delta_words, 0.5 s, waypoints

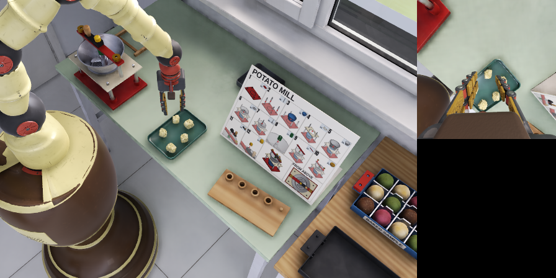R -128 1162 868, -2 100 0, 99 2 12, 47. Base. Camera 1254, 0 85 53, 100 0 0

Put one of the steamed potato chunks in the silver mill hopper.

R right 7 down 11 near 5 cw 1 tipright 1 B500500500
